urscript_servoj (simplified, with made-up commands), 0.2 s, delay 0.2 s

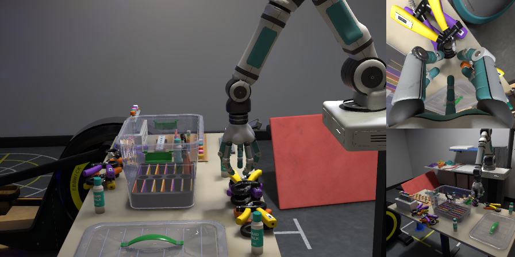R joints -6 23 129 0 28 -76, 455 44 126, 0 0 -100, 14 99 0, 52, tips 0 -34 147, 33 -10 146, 20 28 147, -20 27 147, -32 -11 147. Torso joints 691. Base. Camera 569 1751 718, 2 -97 -26, -100 -1 -3
servoj([-0.1088, 0.4004, 2.2564, 0.0040, 0.4851, -1.3224])
rq_move(171)
set_thumb([0.000, -0.034, 0.147])
set_index([0.033, -0.010, 0.146])
set_middle([0.020, 0.028, 0.147])
set_ring([-0.020, 0.027, 0.147])
set_little([-0.032, -0.011, 0.147])
set_torso([0.691])
set_base([0.000, 0.000, 0.0000])

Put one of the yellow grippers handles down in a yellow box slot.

servoj([-0.1564, 0.5962, 2.2094, 0.0089, 0.3307, -1.2785])
rq_move(170)
set_thumb([0.000, -0.035, 0.147])
set_index([0.032, -0.011, 0.147])
set_middle([0.020, 0.027, 0.147])
set_ring([-0.020, 0.028, 0.146])
set_little([-0.033, -0.011, 0.146])
set_base([0.000, 0.000, -0.0001])
